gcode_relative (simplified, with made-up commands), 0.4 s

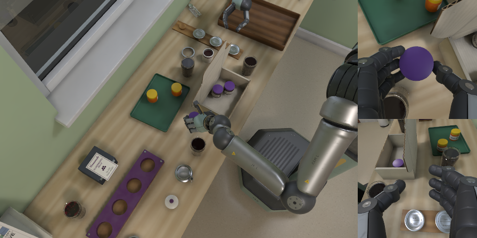R 617 -51 215, -25 83 -50, 96 29 -1, 37, tips 0 -29 145, 23 26 146, 0 26 146, -23 26 146. L 450 395 139, 57 -14 -81, -25 -97 0, 46, tips 0 31 145, 23 -27 146, 0 -33 147, -23 -26 146. Base. Camera 144 828 1288, 28 -30 -91, -74 -68 0

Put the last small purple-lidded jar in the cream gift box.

T1 G91 G1 X-0.4 Y-0.2 Z0.1 A0.0 B0.0 C0.0 S37.6
T2 G91 G1 X-13.6 Y-83.8 Z6.7 A-0.1 B-0.2 C2.9 S31.2
